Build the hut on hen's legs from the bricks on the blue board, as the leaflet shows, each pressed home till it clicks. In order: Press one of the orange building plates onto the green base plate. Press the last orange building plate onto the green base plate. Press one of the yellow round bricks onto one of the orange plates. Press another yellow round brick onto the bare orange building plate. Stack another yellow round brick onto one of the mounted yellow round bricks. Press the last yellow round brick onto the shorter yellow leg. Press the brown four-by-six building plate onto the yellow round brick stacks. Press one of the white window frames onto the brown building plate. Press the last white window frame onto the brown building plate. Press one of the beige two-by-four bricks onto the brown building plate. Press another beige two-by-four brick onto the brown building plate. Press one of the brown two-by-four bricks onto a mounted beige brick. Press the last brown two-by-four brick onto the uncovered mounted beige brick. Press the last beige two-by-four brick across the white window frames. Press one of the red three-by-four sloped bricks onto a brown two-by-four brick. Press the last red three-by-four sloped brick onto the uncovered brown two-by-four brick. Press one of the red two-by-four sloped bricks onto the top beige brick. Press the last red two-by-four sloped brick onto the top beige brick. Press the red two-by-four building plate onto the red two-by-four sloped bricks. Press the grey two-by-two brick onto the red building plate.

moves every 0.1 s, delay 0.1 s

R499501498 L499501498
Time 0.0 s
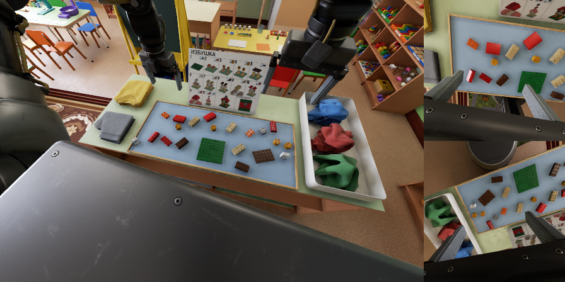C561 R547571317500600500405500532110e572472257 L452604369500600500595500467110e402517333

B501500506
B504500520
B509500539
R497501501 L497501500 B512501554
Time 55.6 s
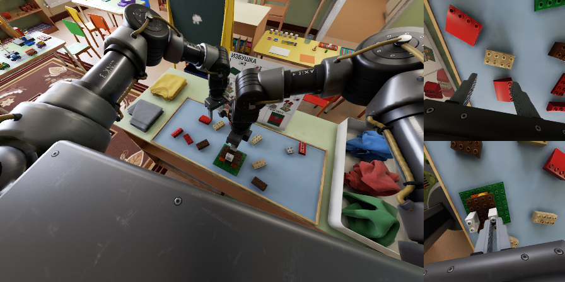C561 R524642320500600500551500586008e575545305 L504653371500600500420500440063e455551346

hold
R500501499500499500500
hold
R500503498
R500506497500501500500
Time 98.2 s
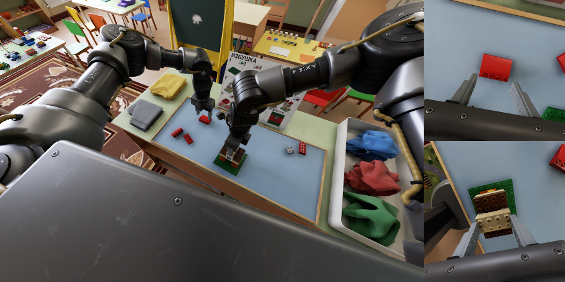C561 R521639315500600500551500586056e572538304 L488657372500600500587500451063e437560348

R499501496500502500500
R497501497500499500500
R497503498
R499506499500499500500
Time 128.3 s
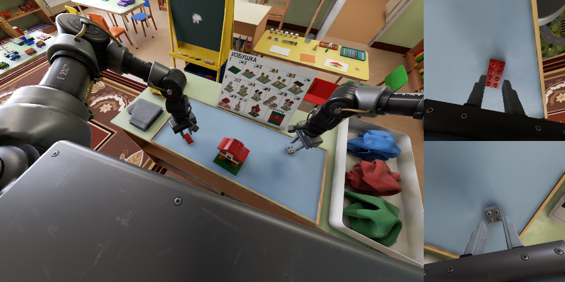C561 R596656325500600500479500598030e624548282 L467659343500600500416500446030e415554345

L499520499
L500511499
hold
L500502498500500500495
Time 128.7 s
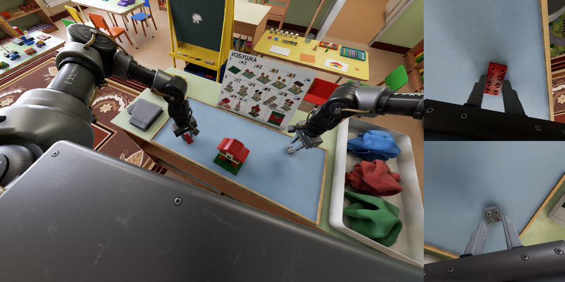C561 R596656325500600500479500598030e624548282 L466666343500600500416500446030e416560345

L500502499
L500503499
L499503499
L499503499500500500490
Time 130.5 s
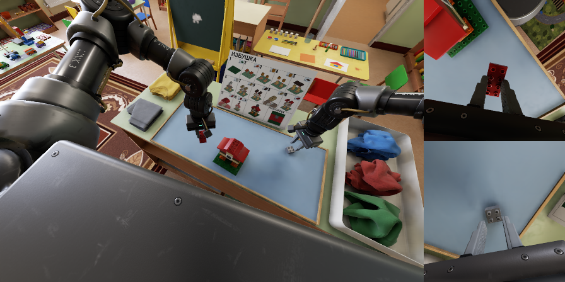C561 R596656325500600500479500598030e623548282 L490642331500600500400500492025e437543348

L541470478500525500500e544475491
L541474477499525500500
L542479477499526500500
L540486478500524500500
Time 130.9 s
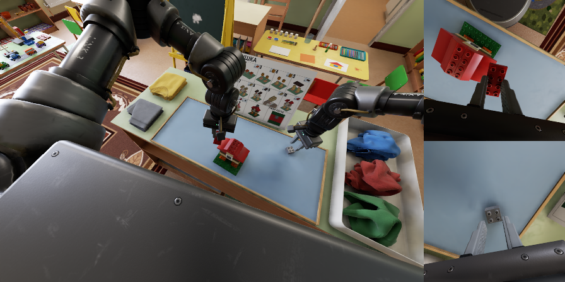C561 R596656325500600500479500598030e623548282 L508630322500600500404500530025e456533344

L533495482500520499500
L525502485500516499500
L514506491500509500500
L505506496500504500500
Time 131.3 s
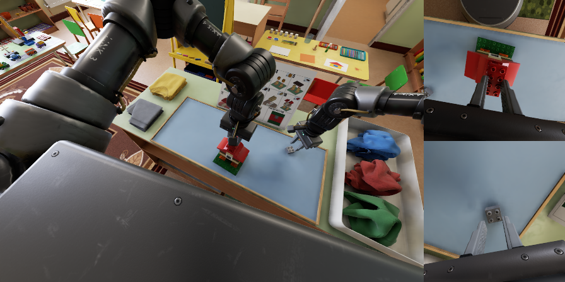C561 R596656325500600500479500598030e623548283 L521628315500600500416500555025e471530339

L500505498
hold
hold
hold
L499504499500499500500
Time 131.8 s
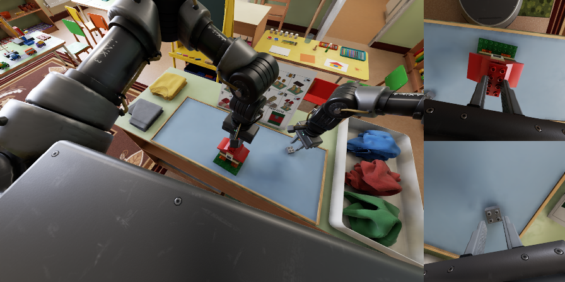C561 R596656325500600500479500598030e624548282 L522629315500600500417500556025e473532338

L498508500500498500500
L498509499
L499506499
L500503500500498499500
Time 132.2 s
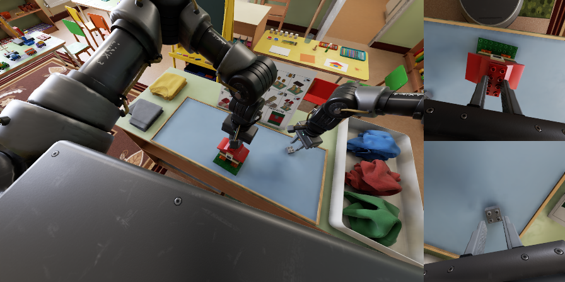C561 R596656325500600500479500598030e623548282 L522631315500600500416500555025e473534339

L500501501
L500501499501500500500
L500501498501503500500
L498501497
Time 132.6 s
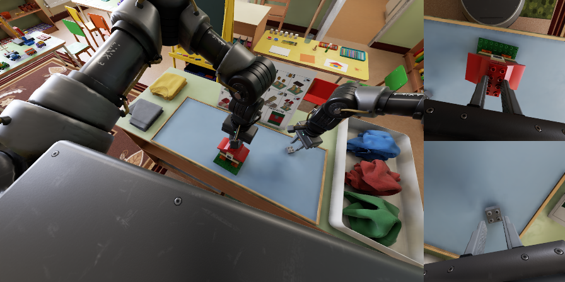C561 R596656325500600500479500598030e624548283 L522632315500600500416500554025e474534339

L497502497500500500500
L497505499
L497509500e499506502
L497512500
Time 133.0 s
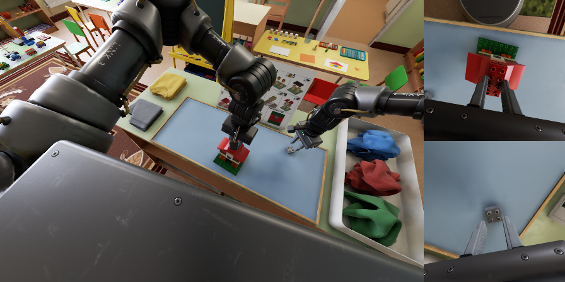C561 R596656326500600500479500598030e623549283 L522632315500600500416500555025e474534339

L497514500
hold
L496512500
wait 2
R498511500 L498507500
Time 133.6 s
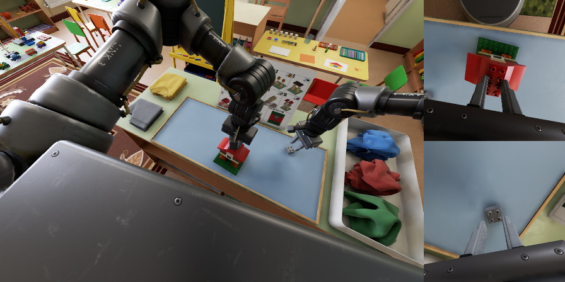C561 R596656326500600500479500598030e623549283 L522633316501600500416500555025e474534340

R498521501500500499500 L498503499
R498519500 L499501499
R499511499 L499501499500499501512
R499504499 L498500499
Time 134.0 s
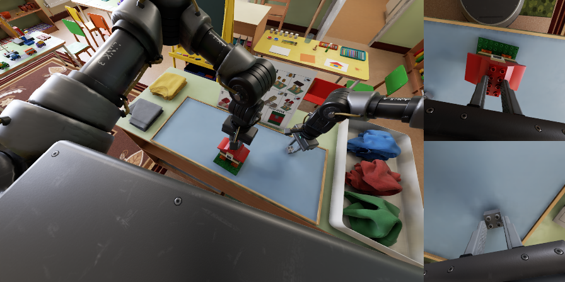C561 R596662325500600500479500598030e622552284 L522632315500600500416500555025e474534339

R499502498500500500495
R499502499 L499499499500500500500
R499503499 L499496499500500500540
R499503499 L499492499500500500540
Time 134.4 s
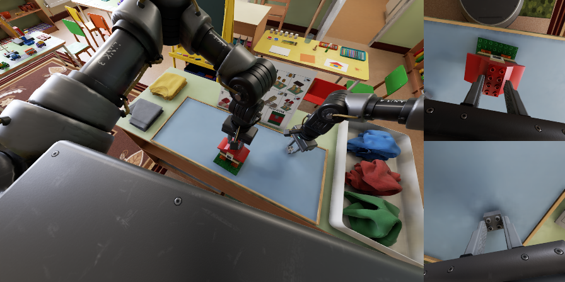C561 R596663326500600500479500598025e622554284 L522632315500600500416500554037e474533339

R499504499500500500490 L496489500500500500532
R499504499500500500490 L488490502
R499503499500500500490 L478493505
R499502499 L468500508
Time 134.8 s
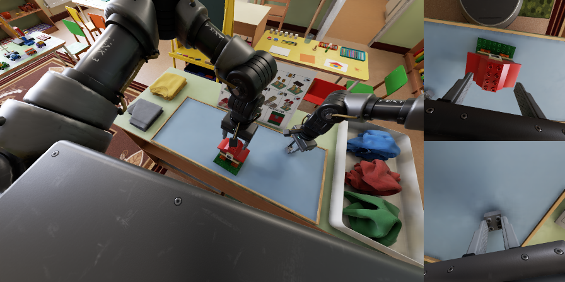C561 R596663326500600500479500598024e622554285 L520628316500600500416500554077e471530339

R499500499 L461506510
R498495499 L457513510e461508512
R495488498500502500500 L456518510
R485479497500505500500 L455522511
